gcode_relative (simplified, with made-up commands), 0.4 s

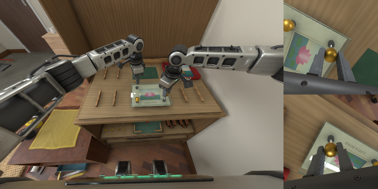R 436 -139 888, -1 0 -100, -71 71 0, 25. L 539 20 888, 0 0 -100, 96 29 0, 25. Base. Camera 116 -2 1273, 63 -1 -78, -2 -100 0

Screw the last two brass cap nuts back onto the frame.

T1 G91 G1 X0.4 Y0.9 Z-28.6 A0.0 B0.0 C0.0 S19.0
T2 G91 G1 X-0.1 Y0.1 Z-28.8 A0.0 B0.0 C0.0 S18.8
